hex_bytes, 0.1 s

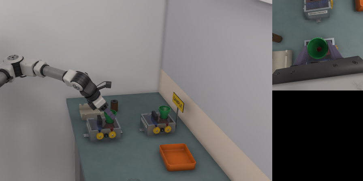R -77 747 1398, 57 79 24, 41 -2 -91, 56. Base. Camera 856, 2 41 91, 100 -6 0

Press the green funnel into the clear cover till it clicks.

8008008008008008003A2800800800
